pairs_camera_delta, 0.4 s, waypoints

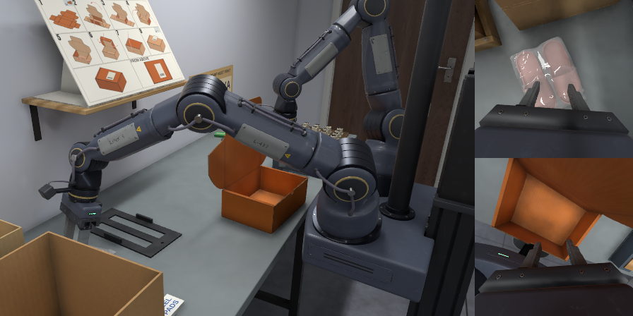R 133 4 1230, -4 93 37, -4 -37 93, 50. L -387 210 955, -23 96 18, -70 -29 66, 56. Base. Camera 613, 3 -93 -37

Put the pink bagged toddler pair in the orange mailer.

R: position x=-1 y=+0 z=+0 | L: position x=+70 y=+13 z=-27 rotation rx=-0.2 ry=+11.4 rz=+2.6 | base forward=+0 left=+0 turn_left=+0.0
